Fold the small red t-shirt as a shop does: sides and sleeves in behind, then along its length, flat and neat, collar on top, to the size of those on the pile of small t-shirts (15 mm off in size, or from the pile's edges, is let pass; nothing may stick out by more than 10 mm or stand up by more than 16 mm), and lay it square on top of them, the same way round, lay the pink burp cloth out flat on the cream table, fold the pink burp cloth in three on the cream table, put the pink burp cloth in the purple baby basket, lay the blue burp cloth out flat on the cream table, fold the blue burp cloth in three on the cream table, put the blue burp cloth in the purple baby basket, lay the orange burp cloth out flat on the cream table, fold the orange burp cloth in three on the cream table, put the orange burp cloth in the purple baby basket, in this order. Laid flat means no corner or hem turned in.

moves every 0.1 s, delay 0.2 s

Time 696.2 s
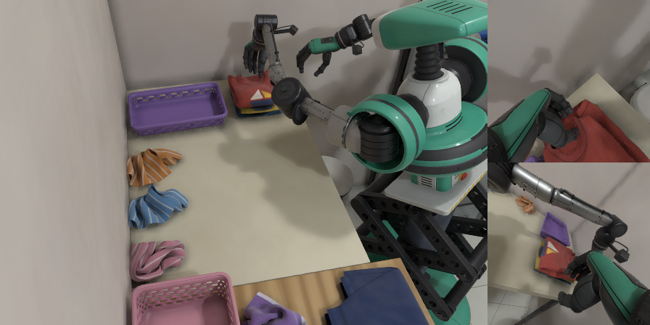C544 R556718586473596504404473505036t515521624i521572625m504572625r487572622l473575609e671675618 L514736611495596471518472406028t515475624i521432625m504432625r488431621l472429609e535698522

hold
hold
hold
L500500497t500498500m500501500r500501500l501502500
L500500494t501497499m500501500r500505500l501505500
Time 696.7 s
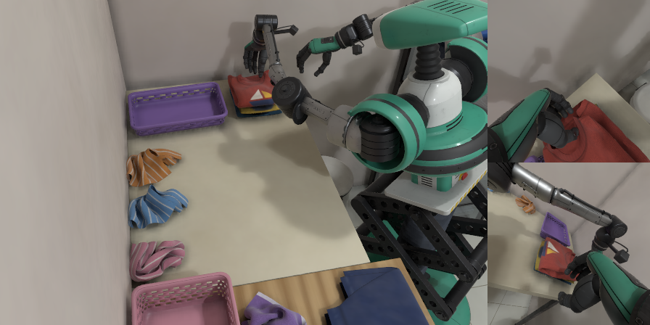C544 R556718586473596504404473505036t515521624i521572625m504572625r487572622l473575609e671670616 L514736611495595471518472406028t515475624i521432625m504432625r488431621l472429609e536698522

L500500493t501490498i500504500m500502500
L501500493t500496500m500504500l500504500
L501500493500501500500i500504500m500505500r500505500l500505500
L501500493t500500501i500504500m500505500r500505500l500505500
L501500495501500500500t500497500i500504500m500505500r500505500
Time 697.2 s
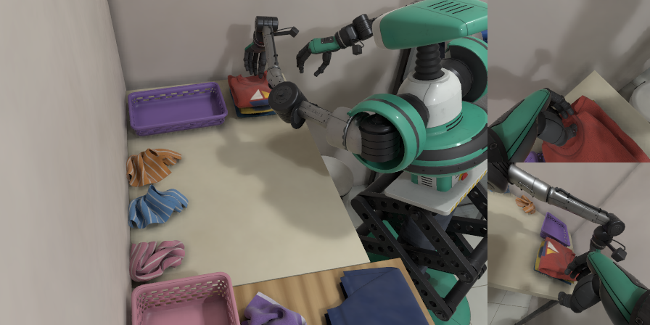C544 R556718586473596504404473505036t515521624i521572625m504572625r487572622l473575609e671670616 L515736609495596471518472406018t515468624i521435625m504435625r488436621l473435610e533700519

L501500498502500500500t500496500i500504500m500505500r500503500l500502500
L500500499502500500500t500496500i500505500r500502500
L501500499502500500500i500502500m500501500r500504500l500504500
L501500498503500500500t501490497i500505498m500502499r500505500l500505500
Lt500499500i500501500m500500501r500502500l500502500
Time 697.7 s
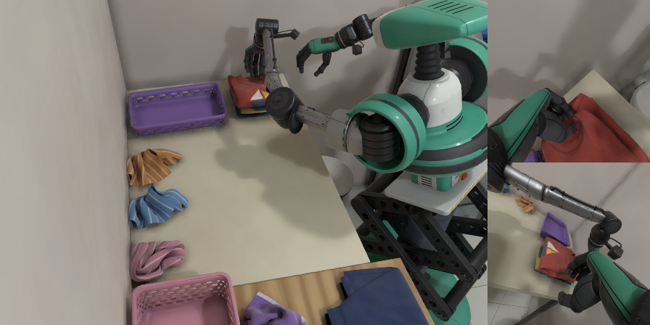C544 R556718586473596504404473505036t515521624i521572625m504572625r487572622l473575609e671670616 L515736607494596473518475405008t515465624i521441625m504442625r488442622l473440610e531702516

L500500499502500501500t500497499i500502500m500501500r500503500l500503500
L500499500502500501500t499503501i500499501m500501500l500503500
L500500499503500500500t499499501i500504500m500505500r500505500l500506500
L500500499503500500500m500505500r500505500l500506500
Lt500497501i500505500m500505500r500505500
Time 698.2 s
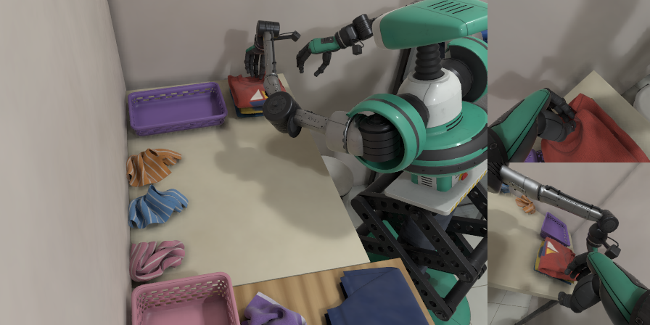C544 R556718586473596504404473505036t515521624i521572625m504572625r487572622l473575609e671670616 L515736607493597478518479404003t515461623i521443625m504443625r487447622l472446610e529705514

L501499499502500500500t500495500i500505500m500505500
Lt500495500i500505500m500505500
Lt500494500i500506499m500504500
Lt500494499i500503499m500501499
Lt501487495i499508497m500504498
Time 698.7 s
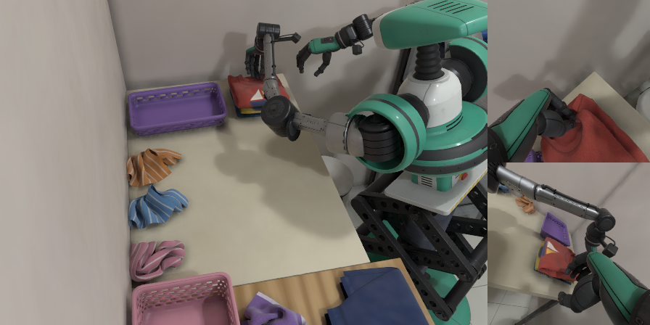C544 R556718586473596504404473505036t515521624i521572625m504572625r487572622l473575609e671670616 L515736607493598481518483403000t515459625i521449626m504451626r487453622l472451610e528706511

Lt503477491i498514494m501507496
Lt503474489i497516493m501509496
L500500500
Li495514494
Li494510495
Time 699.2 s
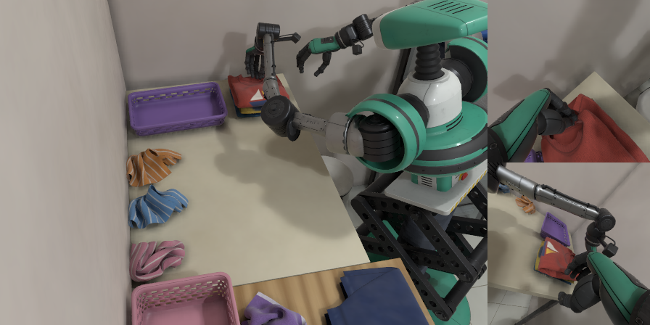C544 R556718586473596504404473505036t515521624i521572625m504572625r487572622l473575609e671670616 L515736607493598481518483403000t515451624i525453625m504452626r487453622l472451610e528706511

hold
L499500499i498514494
L498500498
L497501497
Li497511495
